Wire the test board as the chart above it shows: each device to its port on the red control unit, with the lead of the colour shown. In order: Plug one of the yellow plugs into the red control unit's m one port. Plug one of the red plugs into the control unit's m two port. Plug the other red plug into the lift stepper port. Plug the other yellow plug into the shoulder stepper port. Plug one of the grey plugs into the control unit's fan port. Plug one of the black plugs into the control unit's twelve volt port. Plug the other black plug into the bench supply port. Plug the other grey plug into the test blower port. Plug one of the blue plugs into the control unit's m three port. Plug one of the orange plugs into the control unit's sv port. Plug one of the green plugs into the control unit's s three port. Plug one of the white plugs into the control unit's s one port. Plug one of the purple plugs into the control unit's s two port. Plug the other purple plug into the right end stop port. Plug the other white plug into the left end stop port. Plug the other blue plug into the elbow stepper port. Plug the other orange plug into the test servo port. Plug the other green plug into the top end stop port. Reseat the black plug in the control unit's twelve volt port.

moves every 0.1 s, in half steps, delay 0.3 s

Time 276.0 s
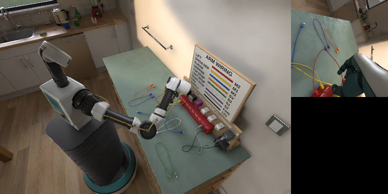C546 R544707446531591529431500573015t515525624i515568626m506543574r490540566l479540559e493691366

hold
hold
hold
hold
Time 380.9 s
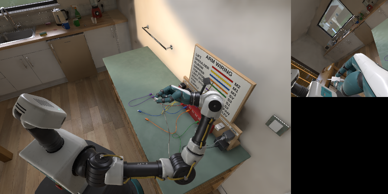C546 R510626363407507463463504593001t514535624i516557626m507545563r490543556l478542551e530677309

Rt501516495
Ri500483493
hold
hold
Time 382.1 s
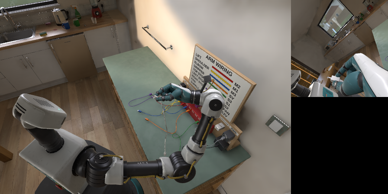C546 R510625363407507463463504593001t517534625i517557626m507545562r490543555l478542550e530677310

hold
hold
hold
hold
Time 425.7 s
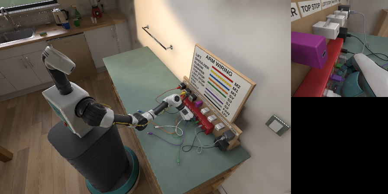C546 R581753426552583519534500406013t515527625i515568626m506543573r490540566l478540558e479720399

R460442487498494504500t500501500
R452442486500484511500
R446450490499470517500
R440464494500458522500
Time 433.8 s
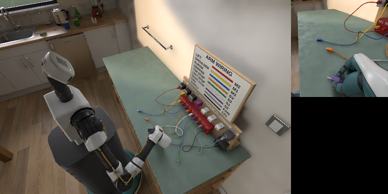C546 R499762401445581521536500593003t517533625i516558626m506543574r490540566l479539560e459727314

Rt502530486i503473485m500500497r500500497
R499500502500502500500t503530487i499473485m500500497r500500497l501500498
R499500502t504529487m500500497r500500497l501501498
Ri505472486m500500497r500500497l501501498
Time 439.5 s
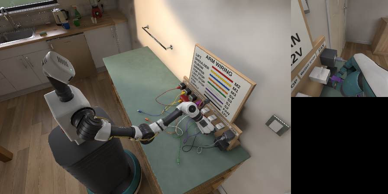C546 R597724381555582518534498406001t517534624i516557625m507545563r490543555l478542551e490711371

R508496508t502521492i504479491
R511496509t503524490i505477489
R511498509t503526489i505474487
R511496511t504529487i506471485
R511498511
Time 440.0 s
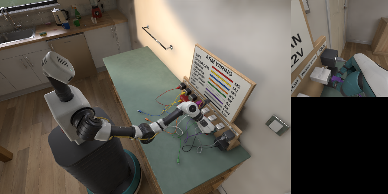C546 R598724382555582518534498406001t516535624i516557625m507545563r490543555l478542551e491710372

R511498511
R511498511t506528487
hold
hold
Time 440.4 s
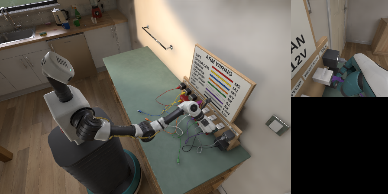C546 R600724382554582518534498406000t515536624i516557625m507545563r490543555l478542551e492708373

hold
R501498509t503514495i503484494
R497498507t500499500i500499500
R498498506t500498500i500502500
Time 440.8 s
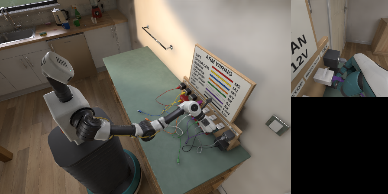C546 R600724382554582518534498406000t514536623i516557625m507545563r490543555l478542551e492707374

R496498505t500495500i500503499
Rt500492500i499506499m500500502r500499502l500499501
Rt500493501i499506499m500497504r500498506l501497503
Rm500499507r500499504l500499504
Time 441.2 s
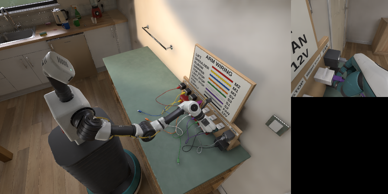C546 R600724383555582518534498406004t514534623i516562626m507545563r490543555l478542551e491708373

Ri500502500m500500504r500497504l500499503
Rt501500500i500499500m500500503r500499505l500500506
Rm499501504
hold
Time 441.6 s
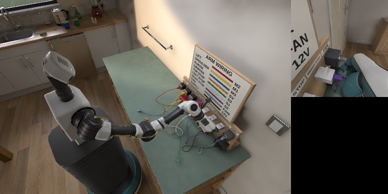C546 R600724383555582518535498406013t514527624i515568625m507543568r490541560l478540554e491709373

Rm500501504r500500502
hold
R494494498m500500502
hold
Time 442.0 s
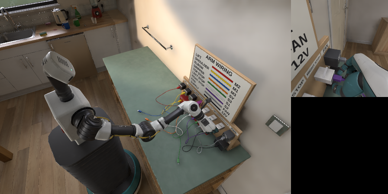C546 R600724383555582518534498406012t515528624i515567625m506544573r490540565l478540559e491709373

hold
hold
R494492500t500498500i500501500
R492488499
R484476496
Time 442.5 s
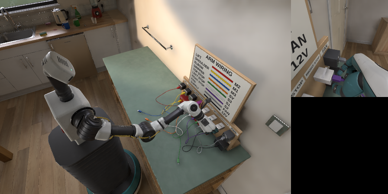C546 R599724383555582518534498406012t515528624i515566625m506544574r490540566l478540559e491709373

R477464493
R469450487500496504500
R464442483499492508500
R464446478497482516500
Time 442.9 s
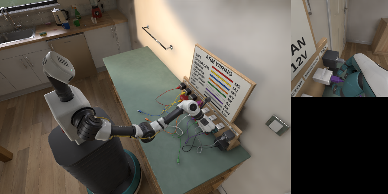C546 R597720382555582518534498406015t515526624i515567625m506544574r490540566l478540559e490710372

R467460475496470524500
R473478476495460533500
R477492477494454534500
R474498478496450535500
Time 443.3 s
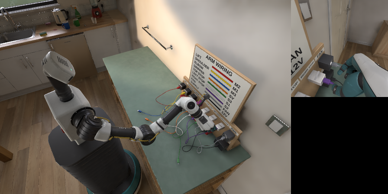C546 R590710378543587524546501411015t515526624i515567625m506544574r490540566l478540559e492710366

R470502479497448533500
R467504480498444532500
R465504481501444529500
R462504482503442525500
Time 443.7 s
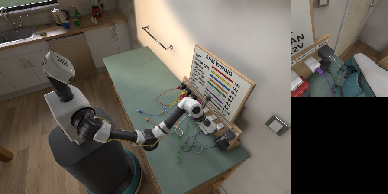C546 R584711374511595530572514432015t515526624i515567625m506544574r490540566l478540559e496707356

R460504481505442524500
R458504482506442522500
R455502483507442518500
R452506484511440515500
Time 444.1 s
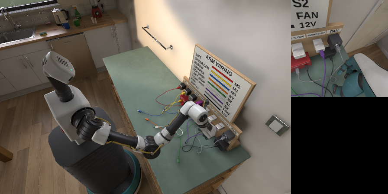C546 R575713370480593530589530466015t515526624i515567625m506544574r490540566l478540559e497704343

R452506484513440514500
R452506484514442513500
R452506486518442510500
R449506487520442509500
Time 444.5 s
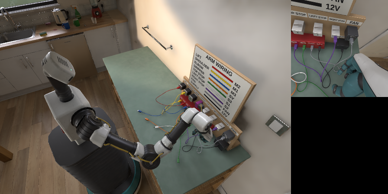C546 R565714366458588522591541507015t515526624i515567625m506544574r490540566l478540559e496700328

R449506487521442507500
R447508486524442504500
R446510488527444503500
R446512488528446501500
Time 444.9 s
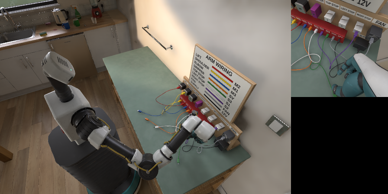C546 R555716363445583512576543549015t515526624i515567625m506544574r490540566l478540559e494696316

R448514489530446500500
R447518491533448499500
R447522493535450500500
R449526492535454500500
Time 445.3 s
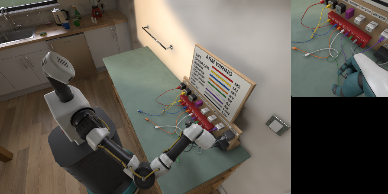C546 R542720361442581505545528585015t515526624i515567625m506544574r490540566l478540559e490690305

R455530494533460499500
R465524496525472497500
R477516499518482499500
R489506500
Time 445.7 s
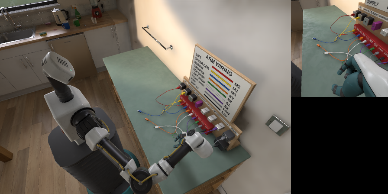C546 R533726359441581505516505599015t515526624i515567625m506544574r490540566l478540559e487688300

hold
hold
hold
hold
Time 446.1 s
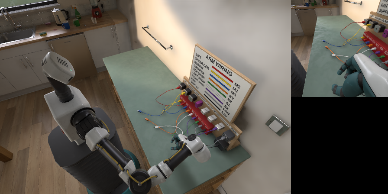C546 R531727359441581507511500599015t515526624i515567625m506544574r490540566l478540559e486689300

R497498501
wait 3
B501503505
B506514518
B511527536
B515537550
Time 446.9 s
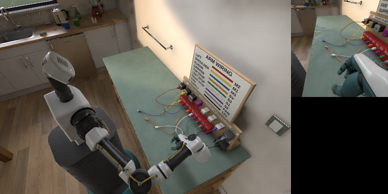C546 R531728360441581507510499599015t515526624i515567625m506544574r490540566l478540559e486689301

B516542556
B516540553
B513533544
B508519526
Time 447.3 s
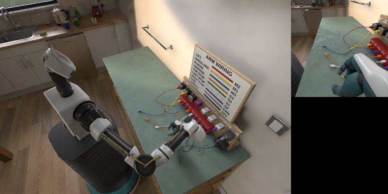C546 R528727394441581498497500600015t515526624i515567625m506544574r490540566l478540559e492689328

hold
hold
hold
hold
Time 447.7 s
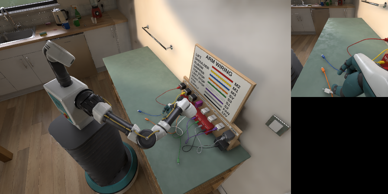C546 R523727416441581493488500599015t515526624i515567625m506544574r490540566l478540559e493689347

hold
hold
hold
hold
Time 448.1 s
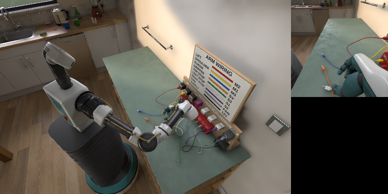C546 R524728414441581493488500599015t515526624i515567625m506544574r490540566l478540559e493689347

R494510498504500500500t500504500i500497500
R486524496508500501500t500504499
R477546497516500503500t501514497i502488497m500500498r500501498l501500498
R472566495523500503500t500503499i500497499m500499500r500501500l501499500
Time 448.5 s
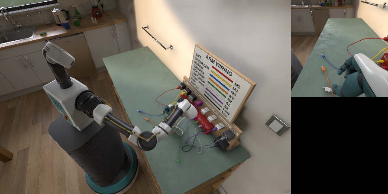C546 R524728414441581494488499599014t515526624i515567625m506544574r490540566l478540559e493689346

R468580493527502503500t501512497i502489497m500500498r500500498l501500499
R468582493527502503500t500497501i500502501m500500501r500500501l500500501
R469578496523502501500t501507498i501493498m500500498r500500499l500500499
R471572496519500501500t499492503i498507503m500500502r500500502l500500501
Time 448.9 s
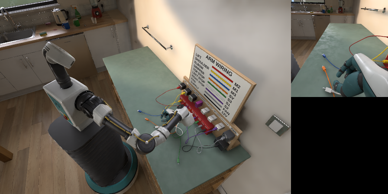C546 R519741414440580506489484598001t516535622i516559623m506543573r490541565l479539559e490692342

R478556500513500501500i498506502r500500501
R485542500506500500500
R490526502
R493516501
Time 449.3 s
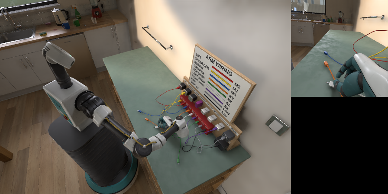C546 R513757413439577518490470595004t515533624i516561625m506543574r490540566l479539559e485701343

hold
Rt499498500
R497500501
Rt498497500
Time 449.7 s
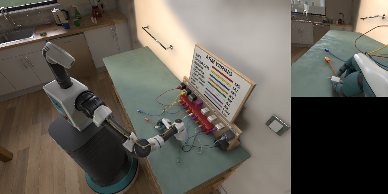C546 R512761414439577518490469595006t516532624i515563625m506544574r490540566l479539559e483704344

hold
R497500501t498503500i500495500
R497502503
R496504505i501495500
Rt498498501i500499500
R497502501t499508498i502488496m500500498r500500499l500500499
Rt500519493i504477490m500500497r500500497l500500497
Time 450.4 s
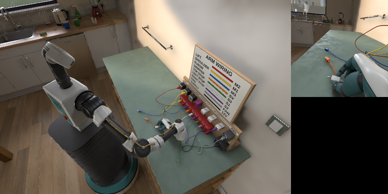C546 R512761414439577518490469595002t517535624i516560626m506544574r490540566l479539559e483705345

Rt501527488i506470485m500500497
Rm500500497r500500497
Rt500527488i506471486m500500497r500500497l501501498
R497500501t500526488i506470485m500500497l501501498
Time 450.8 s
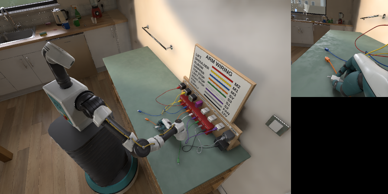C546 R512761414439577518490469595000t518536624i516558625m506544572r490540564l479539557e483705345

Rm500500497r500500497l501501498
Rm500500497r500500497l500500498
hold
Rm500500497r500501497l500500498
R497494501
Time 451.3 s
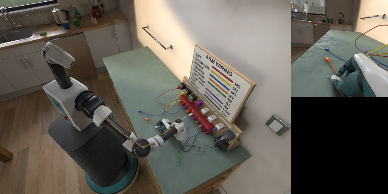C546 R512761414439577518490469595000t518537623i516558625m507544568r490540560l479540554e483705345

R497486501
R497466501t499523490i505473487m500501498r499501499l500501499
R500446500497500501500t499515494i504480492m500501498r499501499l500501499
R507430499488502502500t498510497i502485495m500501498
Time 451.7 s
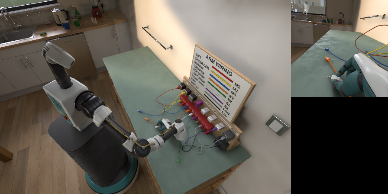C546 R512761414439577518490469595000t517537623i516558625m507544565r491541557l479540552e483704344

R514426497479506504500r500501499l500501499
R526432496465512505500t501511496
R535442493455518505500t503514495
R542450494448522504500t503513495i502487495r500501500
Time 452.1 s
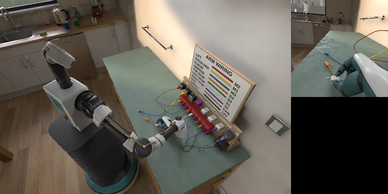C546 R513750414438577515491475596001t515535624i517558626m507545563r490542556l478541551e487693340

R542458492446526503500t502513496
R542464492447530502500t502514495i503485494
R541464491449532498500t501513496i502487495
R541466491451536497500t502516495i503484494
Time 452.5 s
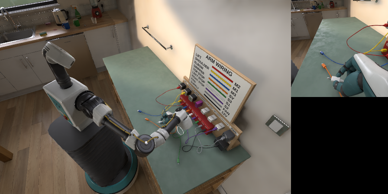C546 R522739411436576496507511599001t516535624i516558625m507545562r490543556l478542551e491688341

R540468488455540494500t502519493i503481492
R540470488458542491500t503522491i504478490
R538472488460542487500t503524490i505476489
R538474488462546486500t503527488i505473487
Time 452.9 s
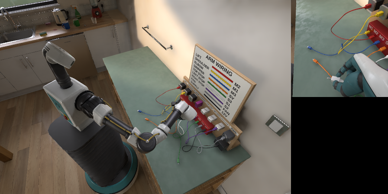C546 R530733409434574487528540587001t516535624i516558625m507545562r490543556l478542551e493688345

R536474487466548483500t504528487i505472485
R536474487471548481500i506472486
R534476486474548480500t504525489i505474487
R534478486476550479500t503523490i504476489
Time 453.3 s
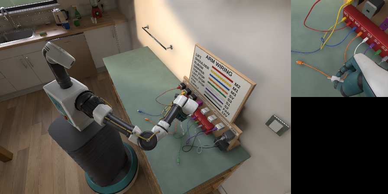C546 R539728406435575487556558559000t516536624i516558625m507545562r490543556l478542551e494689348

R534480486478552475500t502519493i504480492
R531480487481552473500t502522491i504477490
R531482487486552472500t502525489i502474487
R530484486488550471500t505527487i500471484
